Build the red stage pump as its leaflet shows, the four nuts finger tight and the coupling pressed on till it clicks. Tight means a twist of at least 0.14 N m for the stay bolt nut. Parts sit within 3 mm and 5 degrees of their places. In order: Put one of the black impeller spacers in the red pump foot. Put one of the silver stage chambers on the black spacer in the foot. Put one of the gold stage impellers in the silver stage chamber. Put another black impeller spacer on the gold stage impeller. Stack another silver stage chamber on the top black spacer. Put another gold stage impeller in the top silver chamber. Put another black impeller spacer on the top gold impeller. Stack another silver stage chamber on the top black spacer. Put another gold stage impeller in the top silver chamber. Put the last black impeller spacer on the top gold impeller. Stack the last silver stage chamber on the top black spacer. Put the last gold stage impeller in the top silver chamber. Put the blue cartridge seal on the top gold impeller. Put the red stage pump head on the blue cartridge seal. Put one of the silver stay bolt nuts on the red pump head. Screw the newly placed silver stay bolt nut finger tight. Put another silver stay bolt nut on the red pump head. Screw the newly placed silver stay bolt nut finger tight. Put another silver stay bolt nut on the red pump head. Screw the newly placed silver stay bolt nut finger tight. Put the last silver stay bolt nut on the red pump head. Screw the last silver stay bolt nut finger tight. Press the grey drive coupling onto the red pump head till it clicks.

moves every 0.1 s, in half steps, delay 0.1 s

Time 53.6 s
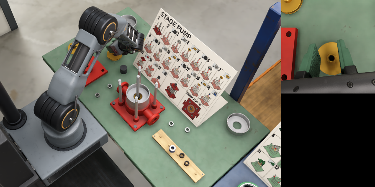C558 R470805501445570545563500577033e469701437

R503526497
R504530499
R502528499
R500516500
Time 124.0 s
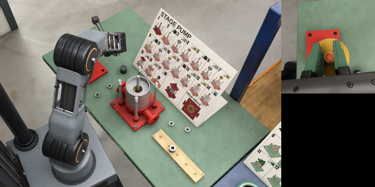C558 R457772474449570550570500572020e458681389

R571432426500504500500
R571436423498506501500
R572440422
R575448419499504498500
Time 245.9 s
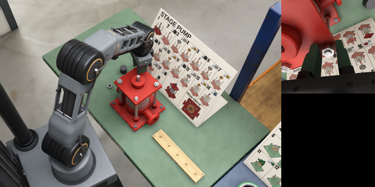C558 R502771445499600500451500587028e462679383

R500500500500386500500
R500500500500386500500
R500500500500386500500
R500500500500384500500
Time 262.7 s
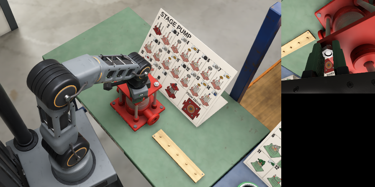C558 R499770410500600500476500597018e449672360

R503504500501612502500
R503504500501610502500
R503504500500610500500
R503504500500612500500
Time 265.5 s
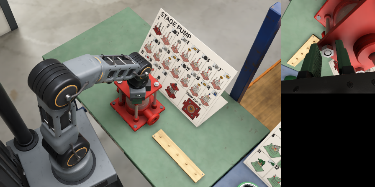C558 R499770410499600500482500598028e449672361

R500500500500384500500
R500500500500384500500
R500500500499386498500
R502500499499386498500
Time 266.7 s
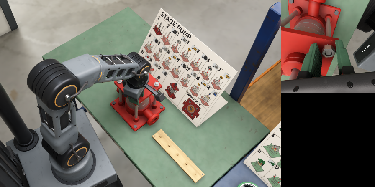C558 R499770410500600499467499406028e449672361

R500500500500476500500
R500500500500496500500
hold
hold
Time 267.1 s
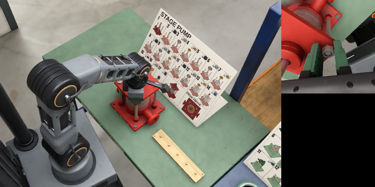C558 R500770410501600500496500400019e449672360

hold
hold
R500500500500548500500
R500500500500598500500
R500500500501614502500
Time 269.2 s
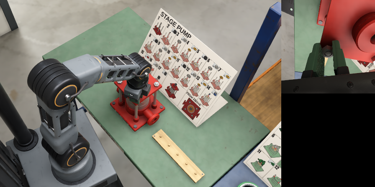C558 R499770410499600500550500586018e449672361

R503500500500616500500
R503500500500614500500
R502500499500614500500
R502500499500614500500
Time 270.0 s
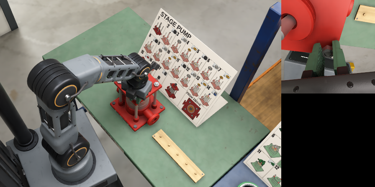C558 R499770410500600500585500447021e449672361

R498500501500492500500
R500500500500452500500
R500500500500408500500
R500500500500388500500
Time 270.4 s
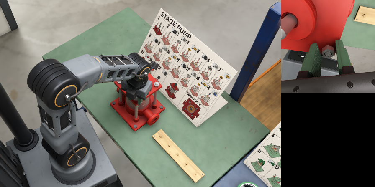C558 R500770410500600500592500460028e449672361

R500500500500384500500
R500500500502386499500
R500500500502386499500
R500500500499384498500
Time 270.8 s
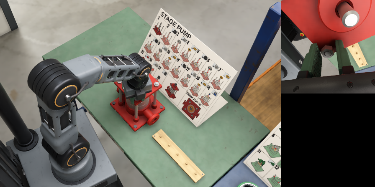C558 R499770410500600501590500543028e449672361

R500500500499384498500
R500500500500384500500
R502500499500386500500
R502500499499386498500
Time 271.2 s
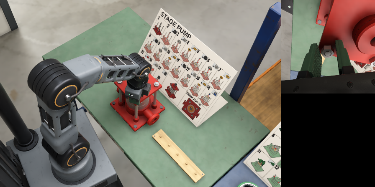C558 R499770410499600501525500597028e450672361

R500500500499386498500
R498500501500384500500
R500500500500384500500
R502500499499384498500
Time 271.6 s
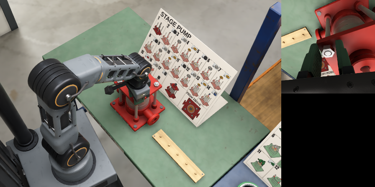C558 R499770410499600500442500582028e450672361

R500498500499384498500
R500498500500386500500
R500500500500386500500
R500500500499384498500
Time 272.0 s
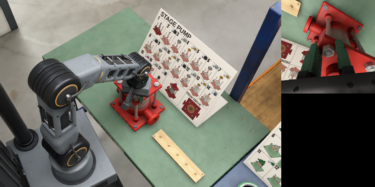C558 R500770410500600499400500508028e450672361

R500500500499384498500
R500500500500386500500
R502500499500386500500
R500500500500384500500
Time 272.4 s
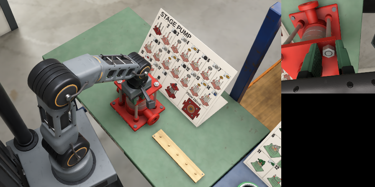C558 R499770410500600499430500429028e450672361

R500500500500392500472
R500500500502434499500
R500500500502478499500
hold
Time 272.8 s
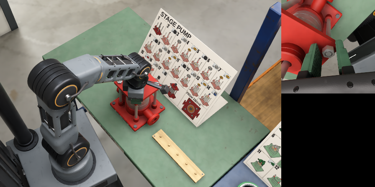C558 R500770410501600500494500400028e449672361

hold
hold
R500500500500500500500
hold
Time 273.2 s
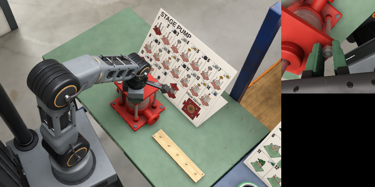C558 R499770410501600500496500400018e449672360

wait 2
R500500500500548500500
R500500500500596500500
R500500500500614500500
R500500500501614502500
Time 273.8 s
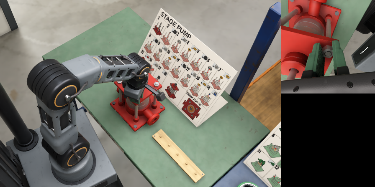C558 R499770410501600500452500413018e449672360

R500500500501614502500
R501500502501616502500
R501500502501616502500
R501500502501616502500
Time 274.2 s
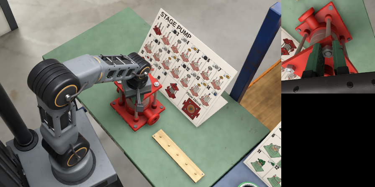C558 R499770410500600499402500481018e449672361

R501500502501616502500
R501500502501614502500
R501500502501614502500
R501500502501616502500
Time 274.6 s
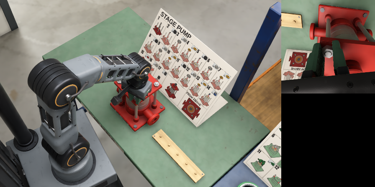C558 R499770410500600499422501563018e450672361

R501500502501616502500
R501500502503616500500
R501500502503616500500
R501500502501614502500
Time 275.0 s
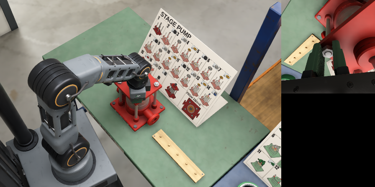C558 R499770410499600499498501600018e450672361

R501500502501614502500
R503500500503616500500
R503500500503616500500
R503500500500614500500
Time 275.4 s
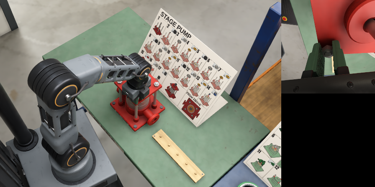C558 R499770410499600500576500565018e450672361

R503500500500614500500
R503500500500614500500
R502500499500616500500
R500500500500608500510
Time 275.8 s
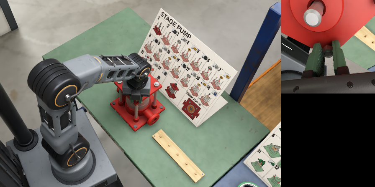C558 R499770410500600500599500484018e450672361

R500500500500566500500
hold
R500500500500504500500
hold
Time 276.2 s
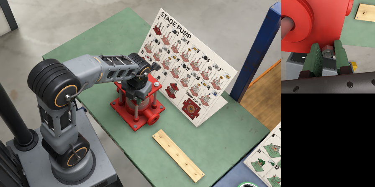C558 R499770410500600500585500447028e449672361

hold
R500500500500490500500
R500500500500450500500
R500500500500408500500
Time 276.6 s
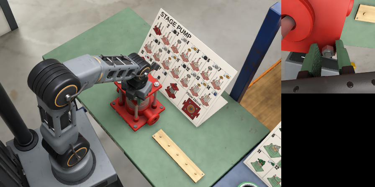C558 R499770410500600500588500453028e449672361

R500500500500390500500
R500500500500386500500
R500500500500384500500
R502500499502384499500
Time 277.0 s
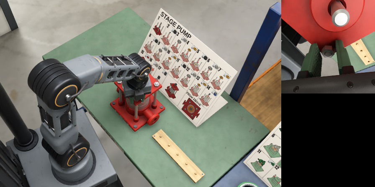C558 R499770410500600500594500533028e450672361

R502500499502386499500
R500500500499386498500
R500500500499384498500
R500500500500384500500
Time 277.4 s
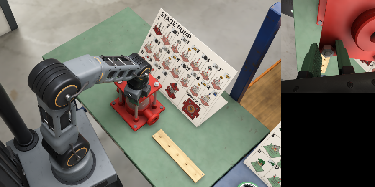C558 R499771410500600500536500593028e450672361

R500500500500384500500
R500500500499386498500
R500500500499386498500
R500500500500386500500
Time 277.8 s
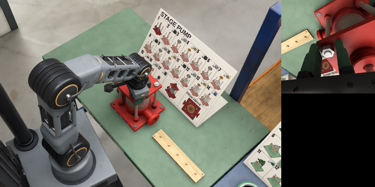C558 R499771410500600500451500587028e450672361

R500500500500384500500
R500500500499386498500
R500500500499386498500
R500500500500386500500
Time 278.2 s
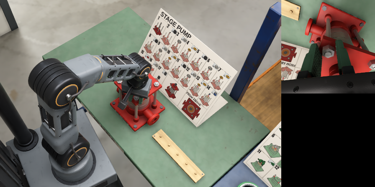C558 R499771410500600499402500518028e450672361

R502500499500386500500
R502498499500386500500
R500498500500384500500
R500500500500384497500
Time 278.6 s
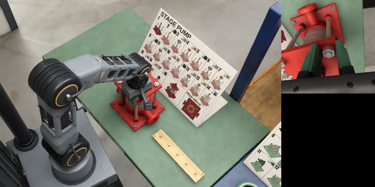C558 R500770410500600499422499437028e450672361

R500500500500384497500
R500500500500394500472
R500500500500434500500
R500500500500476500500
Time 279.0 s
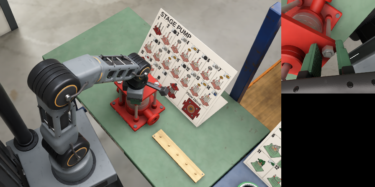C558 R500770410501600500491500400028e449672361

hold
hold
hold
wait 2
R500500500500550500500
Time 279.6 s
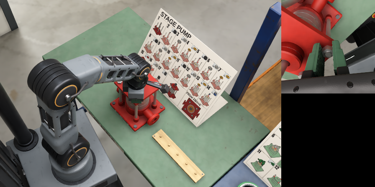C558 R500770410501600500496500400018e449672361

R500500500500598500500
R500500500501614502500
R500500500501614502500
R500500500501614502500
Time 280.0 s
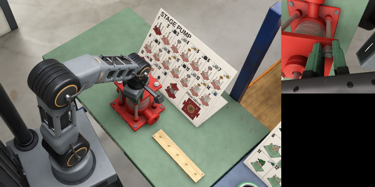C558 R500770410501600500442500419018e449672361

R501500502501614502500
R501500502501616502500
R501500502501616502500
R501500502501614502500
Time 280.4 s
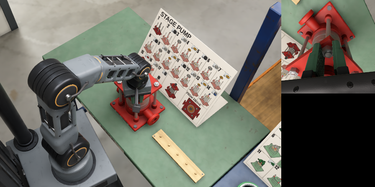C558 R499771410500600499400500492018e450672361

R501500502501616502500
R501500502501616502500
R501500502501614502500
R501500502501614502500
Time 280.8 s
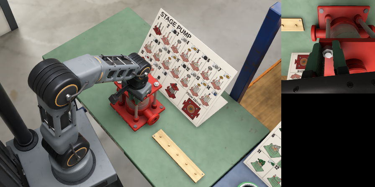C558 R499771410500600499430500571018e450672361

R501500502501616502500
R501500502501616502500
R503500500503614500500
R503500500502616499500
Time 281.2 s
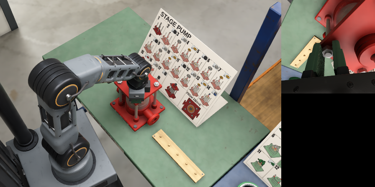C558 R499771410499600500509501600018e450672361

R503500500500616500500
R503500500500614500500
R503500500500614500500
R503500500501616502500
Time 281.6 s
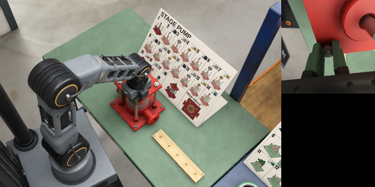C558 R499771410500600500582500557018e450672361

R502500499501616502500
R502500499500614500500
R502500499500606500510
R502500499500566500500
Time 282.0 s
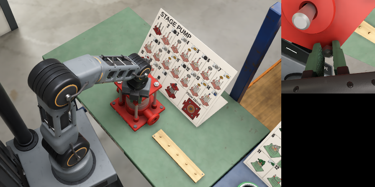C558 R499771410500600501596500473018e450672361

R500500500500524500500
hold
R500500500500490500500
R500500500500450500500
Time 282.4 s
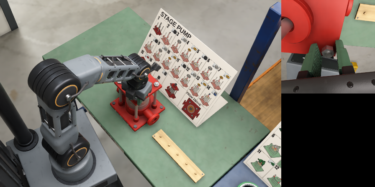C558 R500771410500600501584500446028e450672361

R500500500500408500500
R500500500500390500500
R500500500499386498500
R500500500499384498500
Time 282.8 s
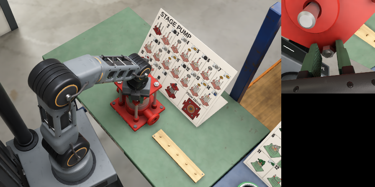C558 R499771410500600501600500501028e450672361

R500500500500384500500
R500500500500386500500
R500500500500386500500
R500500500500384500500
